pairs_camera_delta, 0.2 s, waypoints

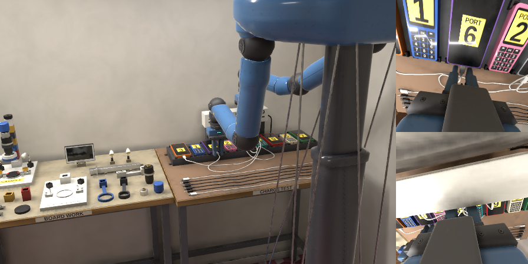R 234 -67 2071, 3 94 34, 97 -10 22, 26. L 91 94 1913, 3 94 35, 97 -11 22, 21. Base. Camera 1608, -3 -94 -34

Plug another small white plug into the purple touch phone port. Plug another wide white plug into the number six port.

R: position x=+0 y=+0 z=-1 | L: position x=+0 y=+0 z=-1 rotation rx=-0.1 ry=+0.0 rz=+0.0 grip=+1 | base forward=+0 left=+0 turn_left=+0.0
